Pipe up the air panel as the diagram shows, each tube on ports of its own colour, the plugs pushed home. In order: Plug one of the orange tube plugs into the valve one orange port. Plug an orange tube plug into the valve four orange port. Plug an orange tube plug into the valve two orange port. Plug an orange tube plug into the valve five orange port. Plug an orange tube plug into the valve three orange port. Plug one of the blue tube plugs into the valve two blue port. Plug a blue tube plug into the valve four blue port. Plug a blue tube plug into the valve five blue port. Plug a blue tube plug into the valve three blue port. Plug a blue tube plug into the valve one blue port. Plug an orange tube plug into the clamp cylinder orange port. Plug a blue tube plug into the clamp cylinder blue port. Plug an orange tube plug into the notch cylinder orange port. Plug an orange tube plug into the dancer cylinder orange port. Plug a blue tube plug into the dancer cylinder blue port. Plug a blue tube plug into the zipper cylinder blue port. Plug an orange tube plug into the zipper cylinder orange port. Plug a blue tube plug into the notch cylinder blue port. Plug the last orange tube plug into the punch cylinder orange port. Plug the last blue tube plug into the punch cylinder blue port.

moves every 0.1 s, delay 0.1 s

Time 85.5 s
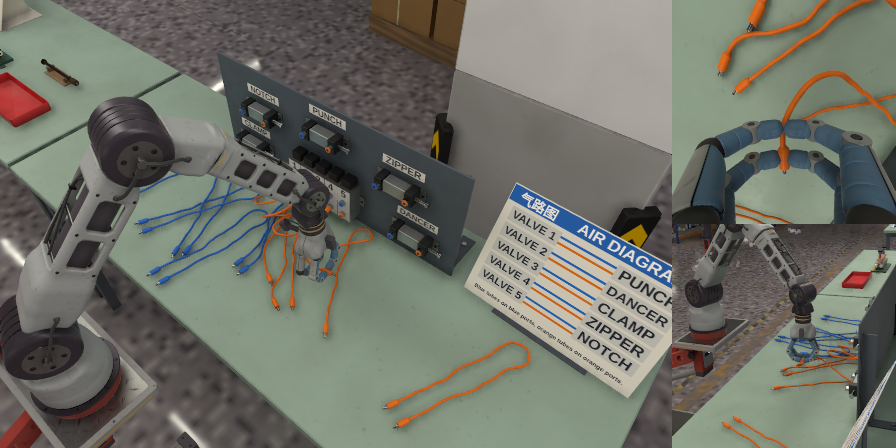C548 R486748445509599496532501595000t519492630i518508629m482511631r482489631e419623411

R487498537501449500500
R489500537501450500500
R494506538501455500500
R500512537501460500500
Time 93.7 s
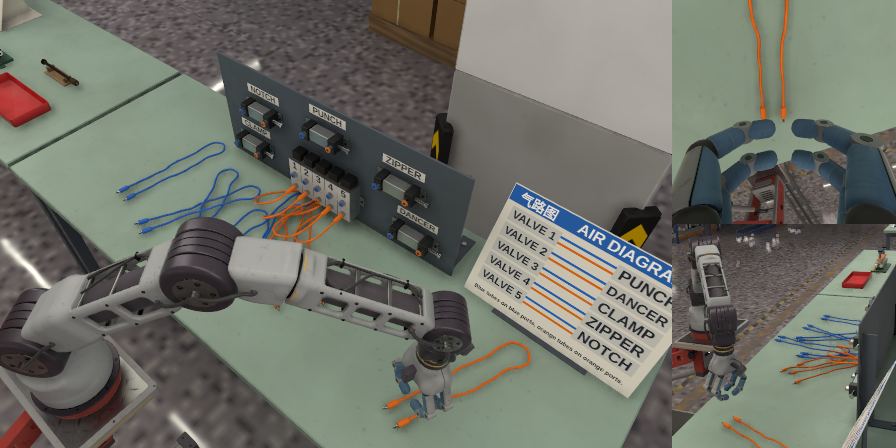C548 R535740358492600496545500411015t519484630i518515631m482515631r482485630e450647368

R500524500
R500539500
R500547500499501500500
R500548501
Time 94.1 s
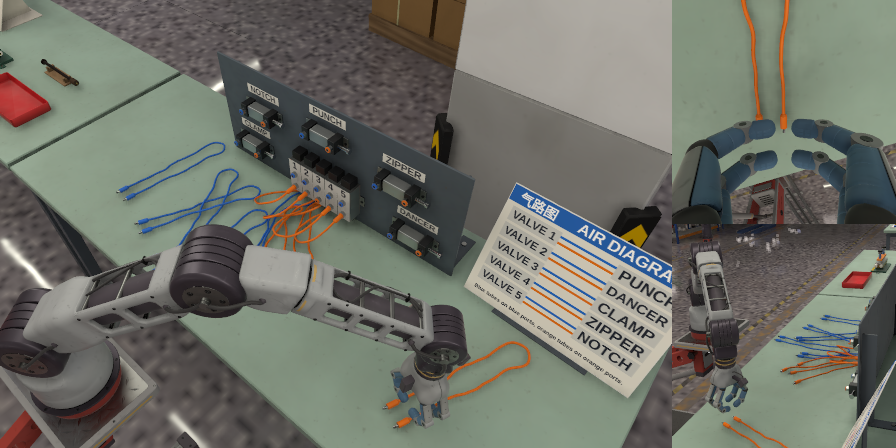C548 R535752358492600496545500410015t519484630i518515631m482515631r482485630e452651368

R500542501
R500532500
R500520499
R500513499
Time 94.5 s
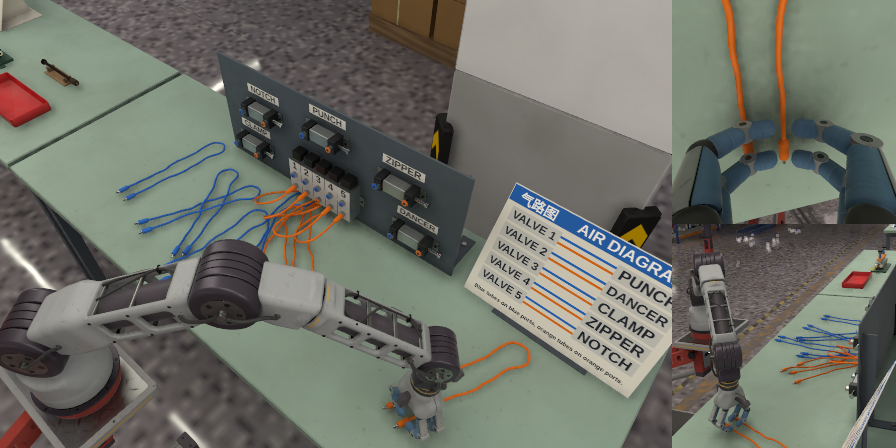C548 R535769358492600496544500410015t519484630i518515631m482515631r482485630e457661368

R500506500
R500504500
hold
hold
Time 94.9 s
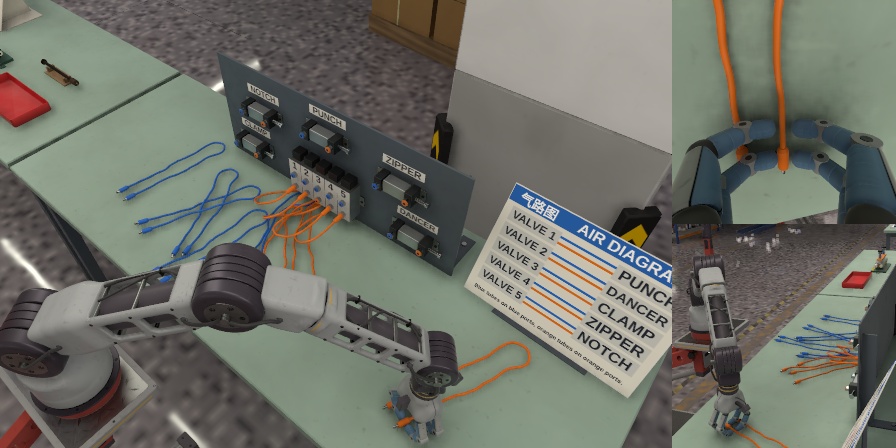C548 R535771358492600496544500410015t519485630i518515630m482515631r482485630e458661368

Rr500499501
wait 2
Rt500503500i500497500m500497500r500503500
Rt500501499i500498499m500498499r500502499
Rt500505497i500493496m500492496r500507496
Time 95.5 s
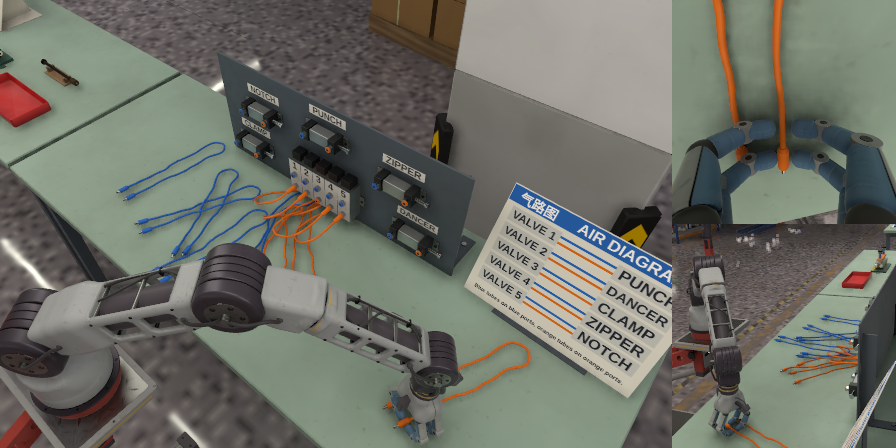C548 R535771358492600496544500410012t519486630i518514630m482514631r482486630e458662368

Rt500508496i500488494m500488493r500512493
Rt500508496i500487494m500487493r500513493
Rt500506498m500487494
R500499500t500506497m500486493r500514493
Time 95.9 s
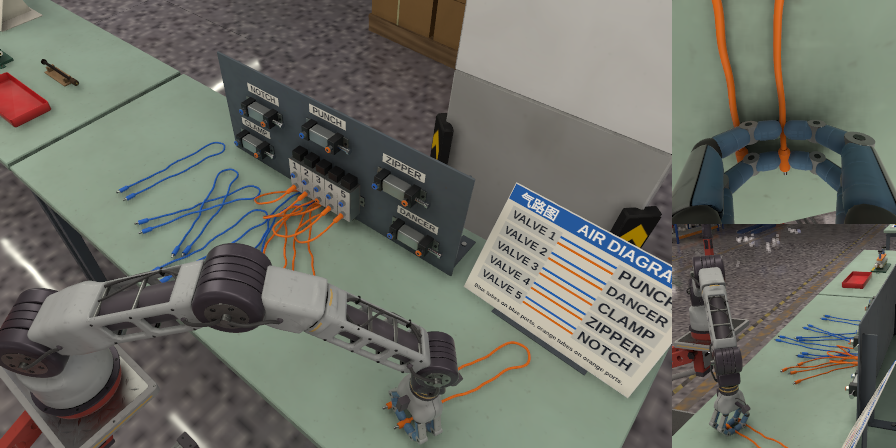C548 R535771358492600496544500410001t519490628i518508627m482512629r482488629e458662368

R500498500i500491495
R500495500t500507497i500490495r500515493
R500485500m500485492r500515492
R500476500t500507496
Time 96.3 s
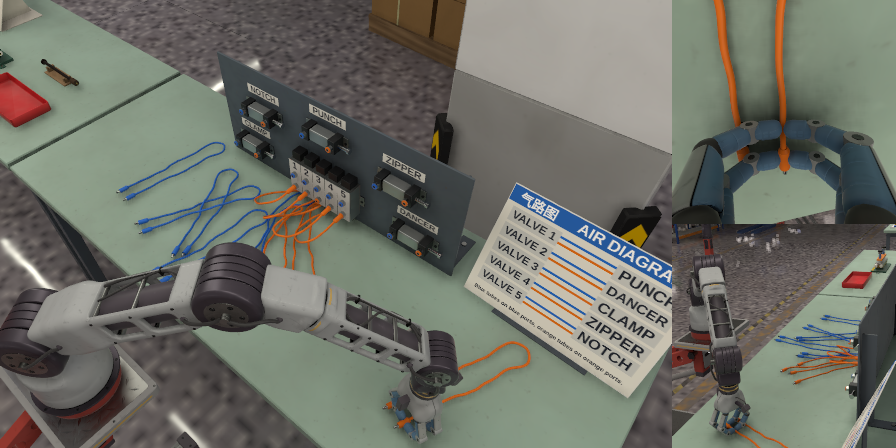C548 R535770358492600496544500410001t519491629i518508628m482512630r482488630e458661368

R500478500501500500500t500508496i500489494r500516492
R500486500m500484491r500516491
R500493500i500488493
hold
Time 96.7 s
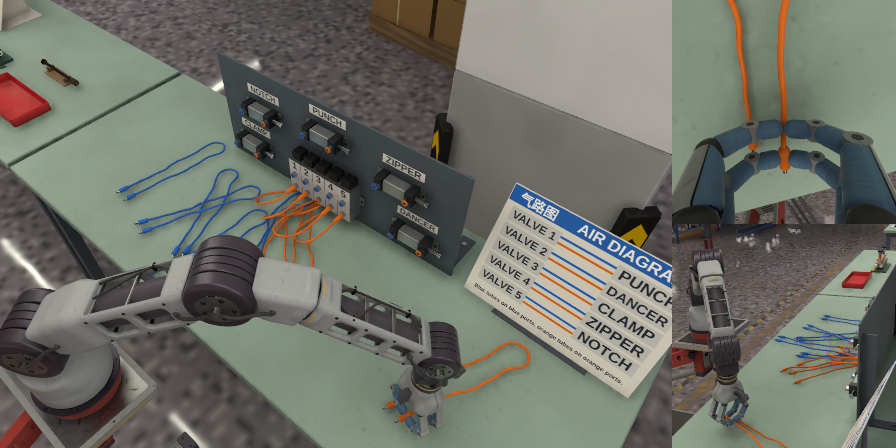C548 R535761358492600496544500410001t519492630i518508629m482512631r482489631e455656368

R500500500
hold
Rt500510494i500485491m500481489r500519489
R499499502500499500500t500513490i500480486m500476483r500524483
R497498505500496500500t500514490i500479485m500475482r500525482
R492495514500489500500
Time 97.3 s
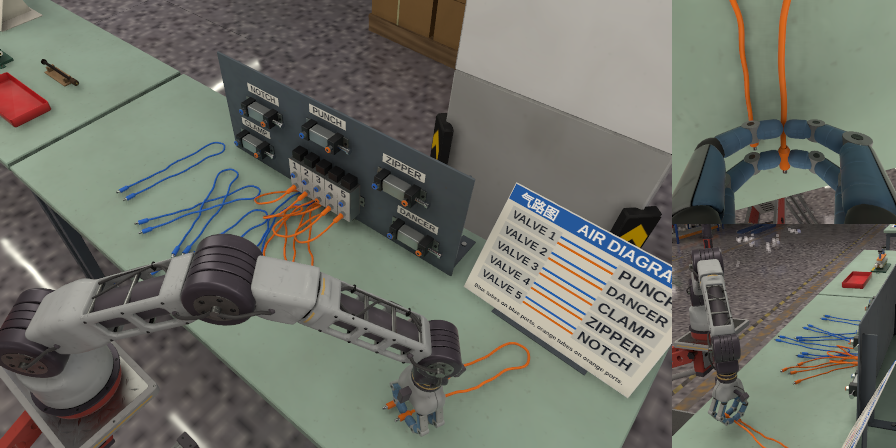C548 R534761358492600496545500410000t519492630i518508629m482511631r482488631e455656368

R485491524500482500500
R478485535500474500500
R473483543500468500500
R471483548500465500500
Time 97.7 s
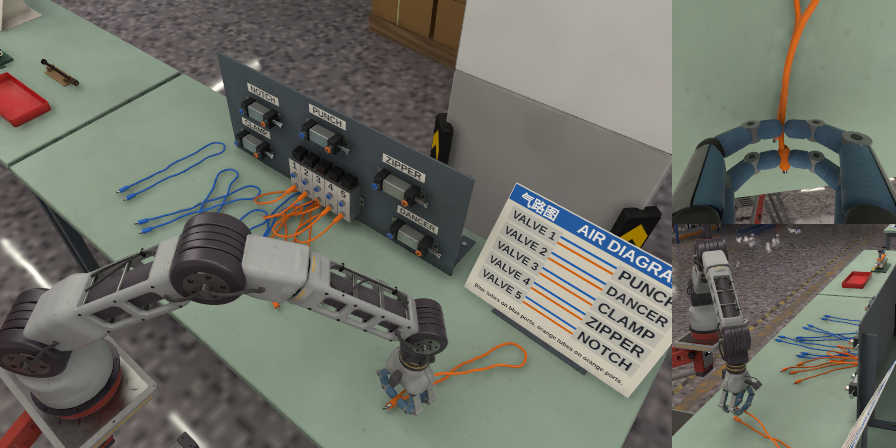C548 R528757368493600494566500425000t519492630i518508629m482511631r482488631e451648374

R470484550500463500500
R468487551500460500500
R467491552500458501500
R467495553500457501500
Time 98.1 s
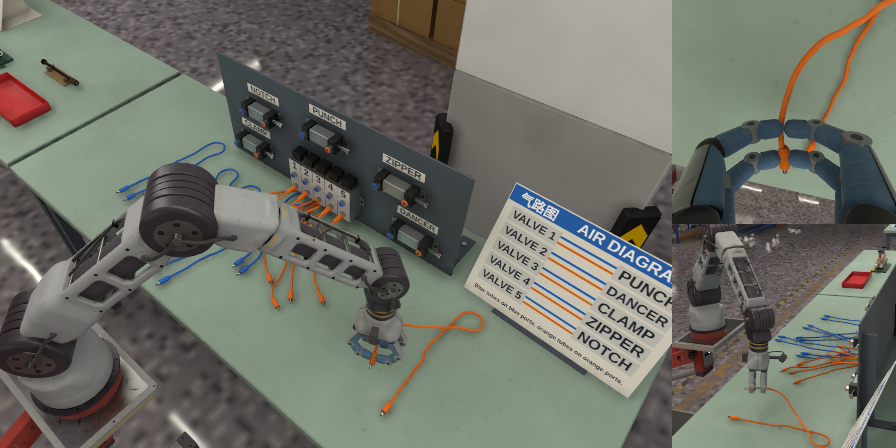C548 R516750390498600491596499473000t519492630i518508629m482511631r482488631e440634386

R467497554500456500500
R466498554500455500500r500526482
R466498555500455501500
R466498554500455501500
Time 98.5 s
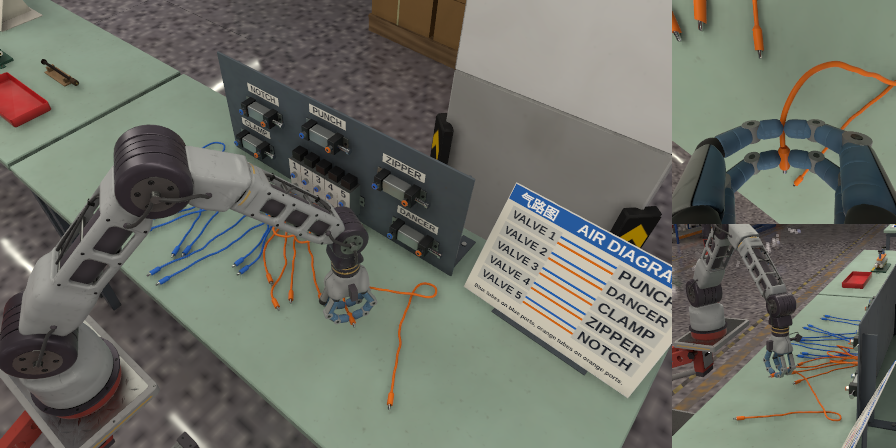C548 R501749414504599491592500539000t519492630i518508630m482511631r482488631e429626398

R466498554501455500500
R466498554501455500500
R467497554501455500500i500478484
R467498554500455501500
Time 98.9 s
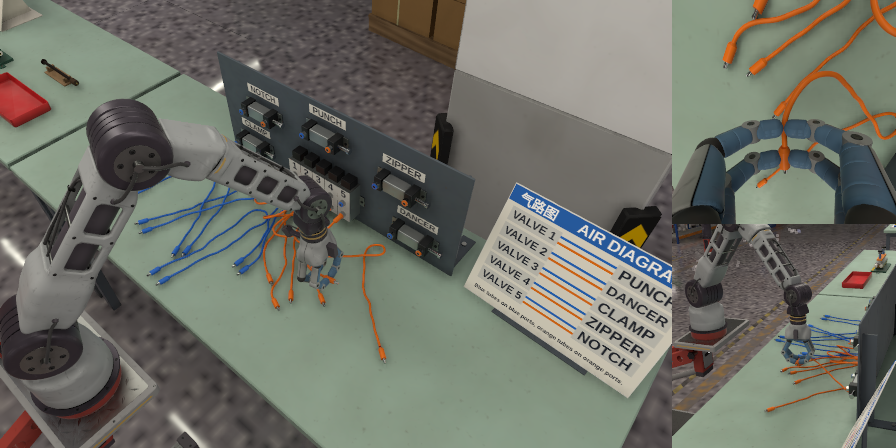C548 R487748438509599495546500589000t519492630i518508630m482511631r482489631e419622408

R467498554500456501500
R469500553501457500500m500474482
R473503552501458500500t499514490
R481509550501463500500
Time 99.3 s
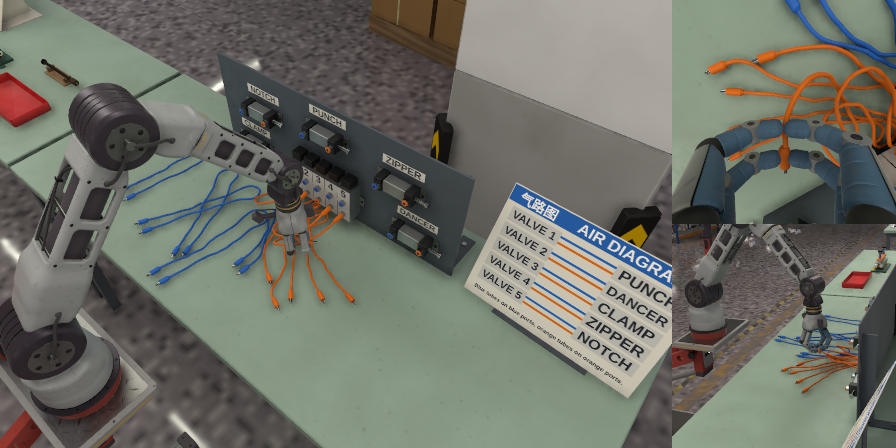C548 R473747462510599501481501598000t519492630i518508630m482512631r482489631e412621418

R490513546501468500500m500474481
R498516542501473501500
R504518538501479501500
R510517531501486500500
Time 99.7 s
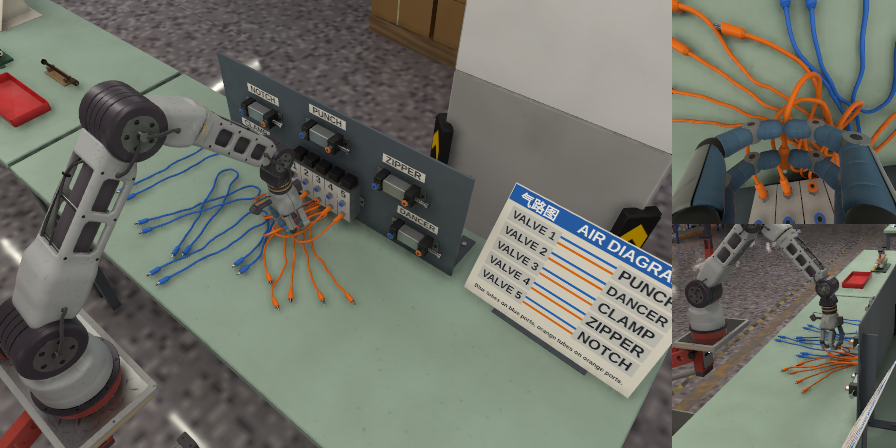C548 R468752483508599506436501577000t519492630i518508630m482511632r482489631e412628429

R512513524500492500500
R511508517500496500500
R508504510
R505501505
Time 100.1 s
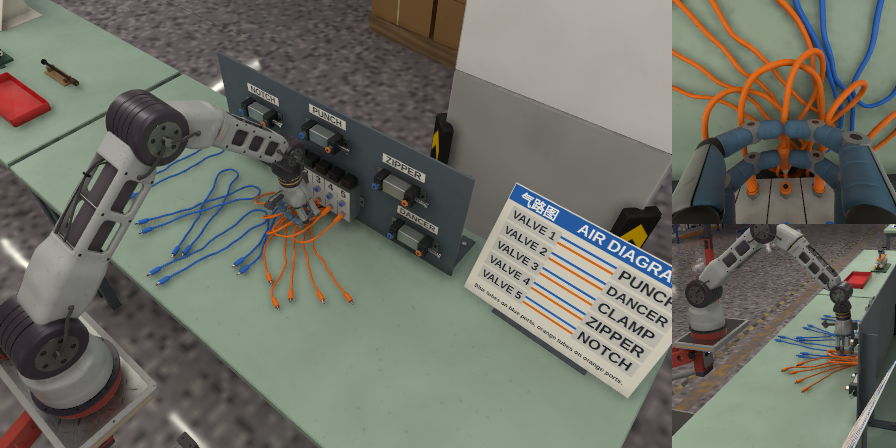C548 R472758494507600507425500566000t519492630i518508630m482511632r482489631e417637436

R502500502501500499500t500515489
hold
R500500500
hold
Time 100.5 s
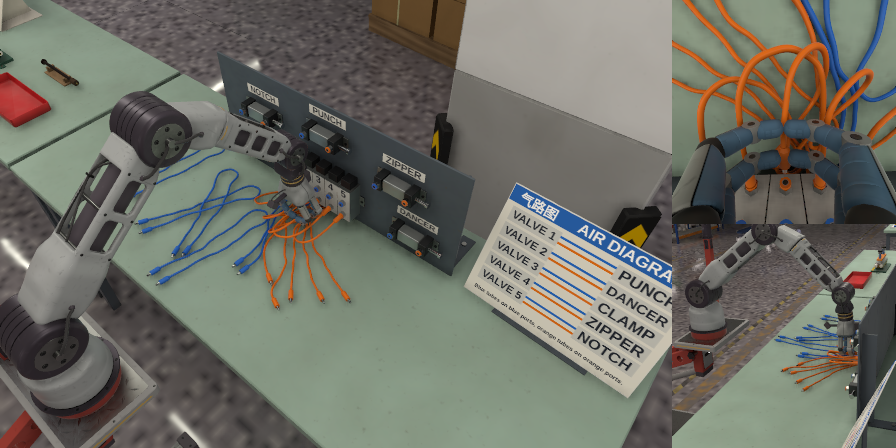C548 R474758496507599508425501566000t519492630i518508630m482511632r482489631e418638437

hold
hold
R501500501499499501500
R503500503
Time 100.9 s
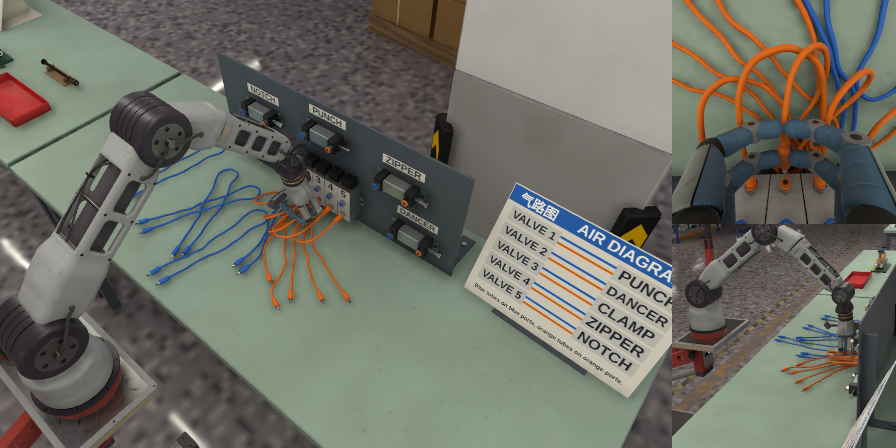C548 R474758496507599508425500566000t519492630i518508630m482511632r482489631e418638437

R505500506499499501500
R506499508498499502500
R507500508
R507500507500499500500
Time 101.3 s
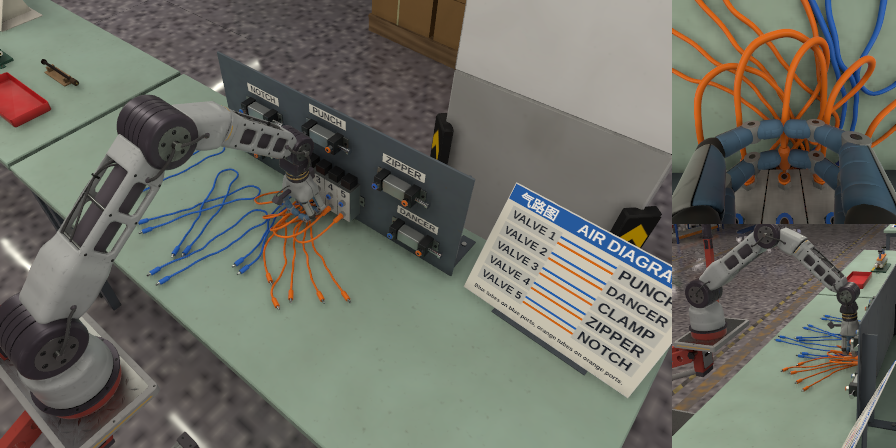C548 R476758498505600505424500565000t519492630i518508630m482511632r482489631e419641438

R506500506
R505500507i500478484
R506500508500500500500
R506500508
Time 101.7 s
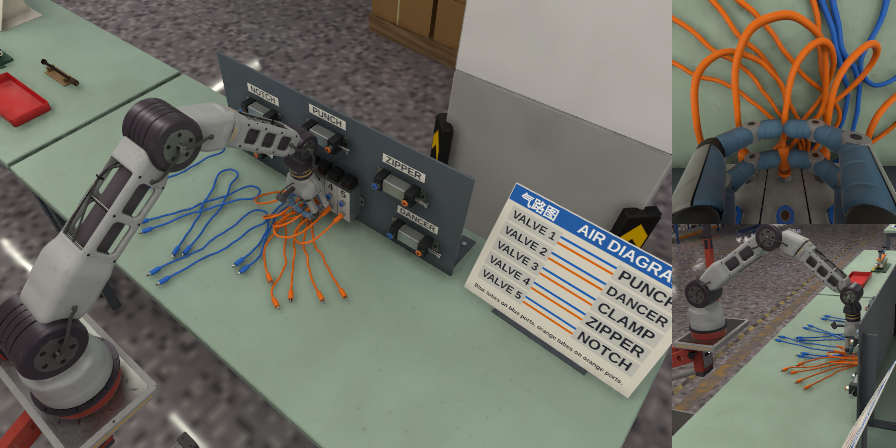C548 R478758500505600505423500564000t519492630i518508630m482511631r482489631e421644440

R507499508
R505500506
hold
hold
